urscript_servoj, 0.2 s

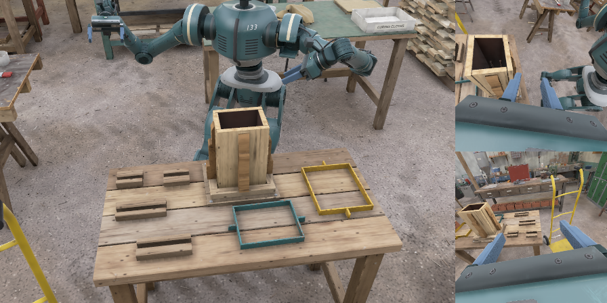R joints 1 54 61 111 -79 88 -27, 371 -470 429, 84 45 -28, 50 -86 10, 110. L joints 65 71 -36 99 -47 89 -51, 413 268 396, 5 -81 -58, -100 -6 0, 40. Torso joints 381. Base. Camera 1665 463 1063, -74 -25 -62, -31 95 -1
servoj([0.0242, 0.9445, 1.0651, 1.9419, -1.3760, 1.5407, -0.4784]) # right
rq_move(0) # right
servoj([1.1329, 1.2439, -0.6283, 1.7230, -0.8168, 1.5600, -0.8848]) # left
rq_move(163) # left
set_torso([0.381])
set_base([0.000, 0.000, 0.0000])

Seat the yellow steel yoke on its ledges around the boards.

servoj([1.1326, 1.2449, -0.6278, 1.7244, -0.8163, 1.5589, -0.8844]) # left
set_base([-0.016, 0.035, -0.0383])
